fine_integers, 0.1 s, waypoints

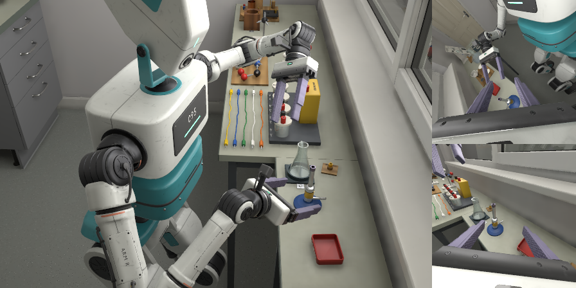R 428 39 136, 42 79 -44, 86 -51 -11, 108. L 342 195 267, 4 -78 -62, -82 32 -46, 61. Base. Camera 542 -867 967, -29 75 -60, 94 35 -1
42799,3866,13589,-19936,-10511,-11558,10800,34194,19550,26727,12077,-22332,11070,6062,0,0,0

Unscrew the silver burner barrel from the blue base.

41468,9349,9960,-20605,-11578,-11436,10800,34974,18395,25219,10629,-24451,9452,6062,2,-3,-2
